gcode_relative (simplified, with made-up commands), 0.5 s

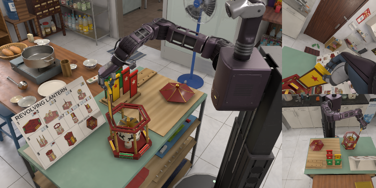R 579 -15 400, 5 -3 -100, 92 39 3, 8, tips 13 27 104, 20 48 105, 5 47 106, -8 34 51, -17 31 47. Base. Camera 405 853 1049, 3 -78 -62, -100 -3 0

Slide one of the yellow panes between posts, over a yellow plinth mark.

G91 G1 X0.3 Y0.6 Z-9.9 A0.0 B0.0 C0.0 S0.0
